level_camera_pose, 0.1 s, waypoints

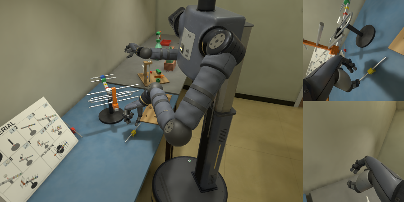R -169 549 1441, -53 71 47, -18 -64 75, 28, tips 14 25 125, 23 68 126, 6 68 125, -10 40 66, -22 39 60. L -95 689 852, -14 94 -31, 90 -1 -44, 28, tips 15 -25 124, 24 -68 125, 6 -68 125, -10 -40 66, -22 -39 60. Camera 792, 0 55 84, 100 0 0
R458637610447571547482436575028t500500500i500500500m500500500r500500500l500500500 L476672463486594469590499456028t500500500i500500500m500500500r500500500l500500500

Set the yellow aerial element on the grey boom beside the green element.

R458637610447571547481437575029l501500500 L477679470487595472590500457029m500499501r500500499
